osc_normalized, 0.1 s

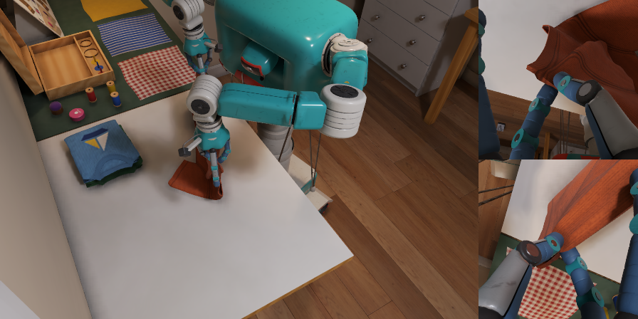R 269 -96 189, -10 8 -99, 81 -57 -13, 0, tips 0 -3 125, 75 0 122, 0 11 126, -83 0 119. L 487 210 190, -6 4 -100, 77 -64 -7, 0, tips 0 4 125, 76 0 122, 0 -10 125, -75 0 122. Base. Camera 915 739 982, -45 -47 -76, -72 69 0

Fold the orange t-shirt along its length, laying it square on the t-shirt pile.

[-0.014, 0.011, -0.045, 0.005, 0.016, 0.000, 1.00, 0.000, 0.000, 0.000, 0.000, 0.000, 0.000, 0.000, 0.000, 0.000, 0.000, 0.000, 0.000, -0.018, 0.011, -0.048, 0.005, 0.006, 0.000, 1.00, 0.000, 0.000, 0.000, 0.000, 0.000, 0.000, 0.000, 0.000, 0.000, 0.000, 0.000, 0.000, 0.000, 0.000, 0.000]
